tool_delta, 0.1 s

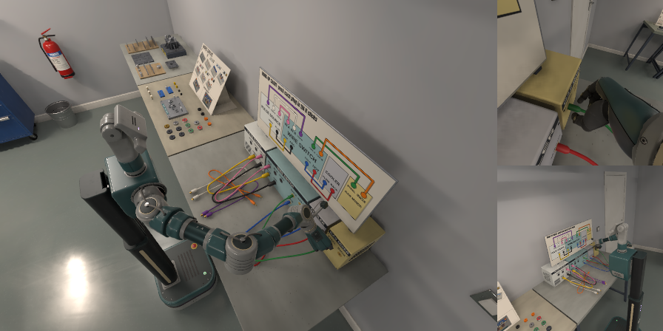R 346 987 407, 42 89 21, 44 0 -90, 13, tips 15 29 124, 15 68 125, 7 46 64, -10 43 58, -22 42 52. Base. Camera 1979, 0 76 65, 100 -1 0

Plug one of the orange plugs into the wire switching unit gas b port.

R481477460496501506506t500496501i500502500m499500506r500498504l501498506 B500500499
